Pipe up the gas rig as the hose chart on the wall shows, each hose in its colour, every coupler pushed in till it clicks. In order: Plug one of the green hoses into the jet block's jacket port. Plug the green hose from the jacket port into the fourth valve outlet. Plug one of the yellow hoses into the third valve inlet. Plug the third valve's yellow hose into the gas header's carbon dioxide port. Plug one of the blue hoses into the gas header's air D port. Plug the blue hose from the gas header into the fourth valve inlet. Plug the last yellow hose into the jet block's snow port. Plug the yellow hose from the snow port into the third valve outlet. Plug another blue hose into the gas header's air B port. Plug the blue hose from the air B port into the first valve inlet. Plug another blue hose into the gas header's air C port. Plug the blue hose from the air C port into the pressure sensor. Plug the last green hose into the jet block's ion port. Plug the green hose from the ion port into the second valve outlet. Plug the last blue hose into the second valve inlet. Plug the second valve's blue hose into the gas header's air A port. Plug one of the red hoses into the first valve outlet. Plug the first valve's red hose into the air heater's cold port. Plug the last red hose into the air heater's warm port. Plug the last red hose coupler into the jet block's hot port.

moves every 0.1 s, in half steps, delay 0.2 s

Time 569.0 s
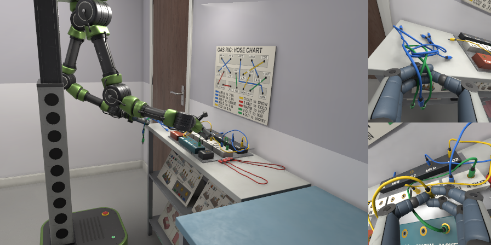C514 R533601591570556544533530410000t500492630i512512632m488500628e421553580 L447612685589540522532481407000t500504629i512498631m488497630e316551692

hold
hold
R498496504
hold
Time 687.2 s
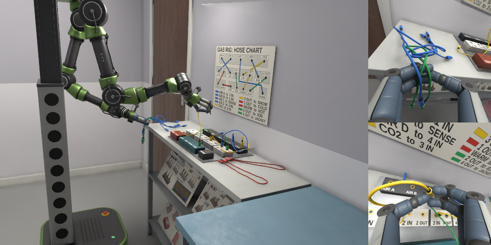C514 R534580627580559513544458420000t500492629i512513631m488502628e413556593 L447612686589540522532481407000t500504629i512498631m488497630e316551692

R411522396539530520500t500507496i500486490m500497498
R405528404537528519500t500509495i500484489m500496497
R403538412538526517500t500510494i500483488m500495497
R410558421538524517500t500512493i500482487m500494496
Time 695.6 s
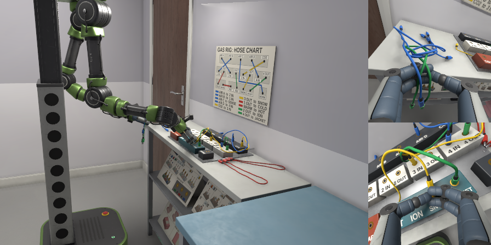C514 R514610595566572521507521402000t500495629i512505630m488503630e397557590 L447612686589540522532481407000t500504629i512498631m488497630e316551692

hold
hold
hold
hold
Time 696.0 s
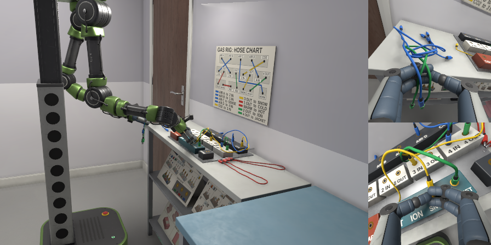C514 R514610595566572521507521402000t500495629i512505630m488503630e397557590 L447612686589540522532481407000t500504629i512498631m488497630e316551692

hold
hold
hold
hold
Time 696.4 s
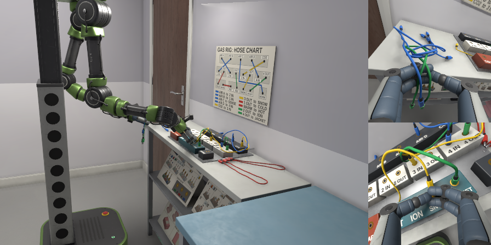C514 R514610595566572521507521402000t500495629i512505630m488503630e397557590 L447612686589540522532481407000t500504629i512498631m488497630e316551692

hold
hold
hold
hold
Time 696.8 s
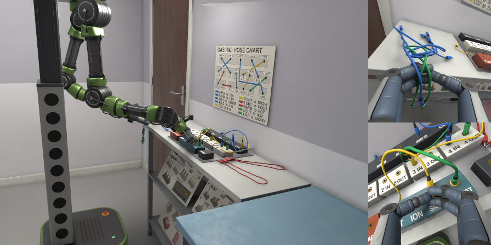C514 R514610595566572521507521402000t500495629i512505630m488503630e397557590 L447612686589540522532481407000t500504629i512498631m488497630e316551692

hold
hold
hold
R497496501496508512500
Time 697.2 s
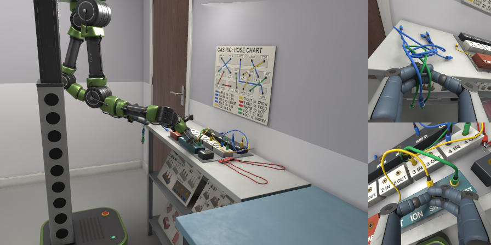C514 R514610595566572521507521402000t500495629i512505630m488503630e397557590 L447612686589540522532481407000t500504629i512498631m488497630e316551692

R498492504494518521500t500498500i500502500m500502500
R497488505491524531500t500492500i500507500m500508500
R499488506490528533500t500488500i500511500m500513500
R500488504489528535500t500489500
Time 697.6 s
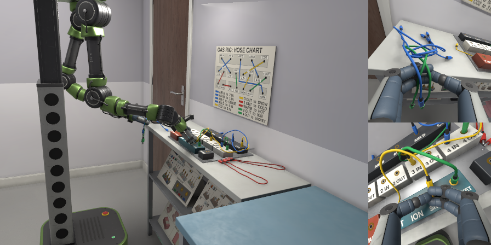C514 R514609595563576517503520402000t500495629i512506630m488504630e397557590 L447612686589540522532481407000t500504629i512498631m488497630e316551692

R501490503489528535500
R503492504489528535500
R503494504489528535500
R504494505487528534500
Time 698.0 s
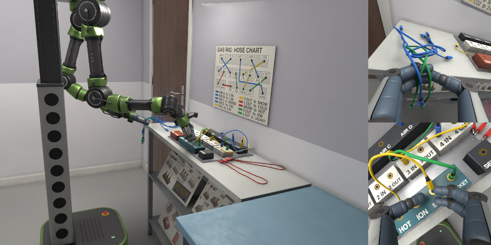C514 R514608596549587503485512402015t500483629i512516630m488515630e399557590 L447612686589540522532481407000t500504629i512498631m488497630e316551692

R504496502487528534500
R506496501489528535500
R506498501490526533500
R504498502493518523500
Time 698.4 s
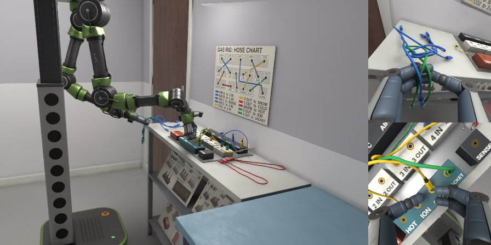C514 R514608596530595491468501405017t500482629i512516631m488517630e406557590 L447612686589540522532481407000t500504629i512498631m488497630e316551692

hold
R498498499498504504500
hold
hold
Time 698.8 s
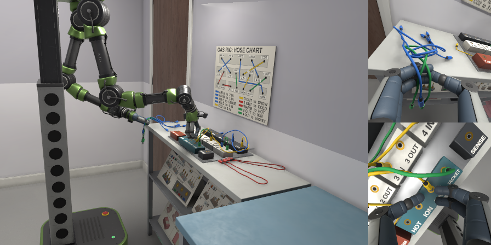C514 R515608596514598484457491410017t500482629i512517631m488517630e413556590 L447612686589540522532481407000t500504629i512498631m488497630e316551692

hold
hold
hold
hold
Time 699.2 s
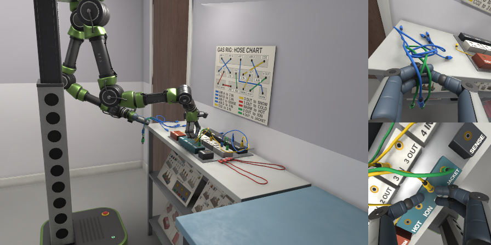C514 R515608596514598483457491410017t500482629i512517631m488517630e413556590 L447612686589540522532481407000t500504629i512498631m488497630e316551692

hold
R505504498501500498500
R511510497503502495500
R518516496504502493500
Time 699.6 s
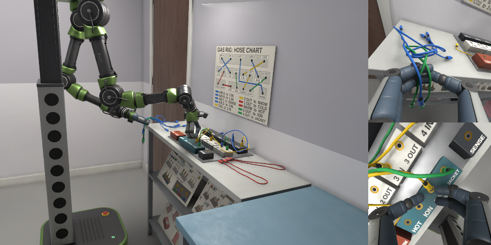C514 R515608596514598483457491410017t500482629i512517631m488517630e413556590 L447612686589540522532481407000t500504629i512498631m488497630e316551692

R515518497504502493500
R513512497501502494500
hold
hold
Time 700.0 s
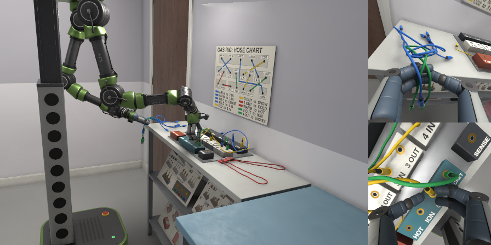C514 R517610595516597485456493410017t500482629i512517631m488517630e414555590 L447612686589540522532481407000t500504629i512498631m488497630e316551692

hold
hold
hold
Rt500504500i500495500m500495500
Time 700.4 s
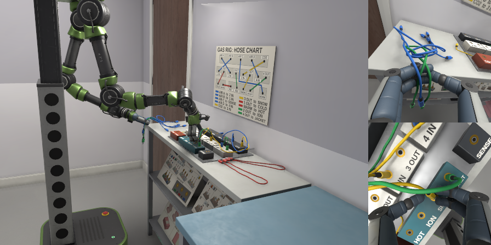C514 R518611595518597485455494411017t500482629i512517631m488517630e414555590 L447612686589540522532481407000t500504629i512498631m488497630e316551692

hold
Rt500504500i500495500
Rt500504500i500495500m500495500
Rt500504500i500495500m500500501
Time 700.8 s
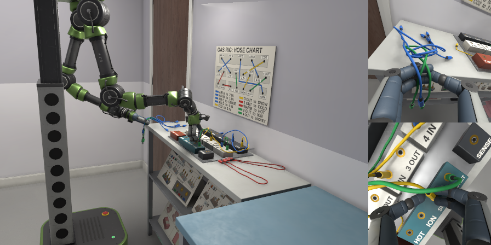C514 R518611595518597485455494411010t500485629i512513631m488513630e414555590 L447612686589540522532481407000t500504629i512498631m488497630e316551692

Rt500501500i500499500m500499500
Rt500502498i500499498m500499498
Rt500503497i500498497m500497498
Rt500502498i500498498m500498499
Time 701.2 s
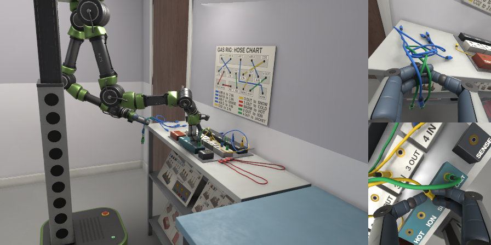C514 R518611595518597485455494411007t500487630i512511632m488512631e414555590 L447612686589540522532481407000t500504629i512498631m488497630e316551692

Rt500503499i500497499m500497500
hold
Rm500497499
hold
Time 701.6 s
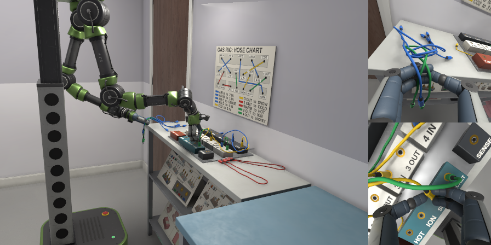C514 R518611595518597485455494411006t500488628i512511630m488511630e414555590 L447612686589540522532481407000t500504629i512498631m488497630e316551692

hold
Ri500496498
hold
hold
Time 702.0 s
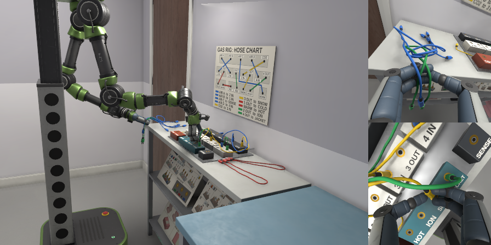C514 R518611595518597484455494411006t500488629i512511631m488511630e414555590 L447612686589540522532481407000t500504629i512498631m488497630e316551692

hold
R500498500t500505497i500495497m500496498
R503494499t500510494i500491495m500492496
R506490501t500515489i500486492m500488493
